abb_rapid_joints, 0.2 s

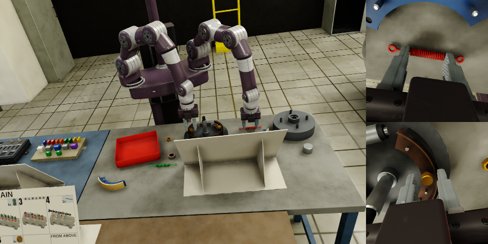R joints -39 28 38 95 -1 19 57, 337 36 958, 0 0 -100, -30 -95 0, 32. L joints 23 46 34 88 -23 25 -18, 345 347 881, -24 7 -97, -30 -96 0, 53. Torso joints 829. Base. Camera 1500 -162 1773, -83 12 -55, 23 96 -15
T_ROB_R: MoveAbsJ [-39.1,27.8,38.0,94.8,-0.5,19.4,57.2], vmax, fine, tool0;
T_ROB_R: g_MoveTo 31.6;
T_ROB_L: MoveAbsJ [22.6,46.3,33.8,88.2,-22.5,24.9,-18.3], vmax, fine, tool0;
T_ROB_L: g_MoveTo 52.7;
Set_torso [828.8];
Set_base [0.0,0.0,0.0];

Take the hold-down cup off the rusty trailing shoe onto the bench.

T_ROB_R: MoveAbsJ [-39.1,27.8,37.9,94.7,-0.6,19.6,57.3], vmax, fine, tool0;
T_ROB_L: MoveAbsJ [22.7,46.7,33.8,87.9,-22.5,24.7,-18.3], vmax, fine, tool0;
T_ROB_L: g_MoveTo 42.7;
Set_base [0.1,-0.2,0.0];
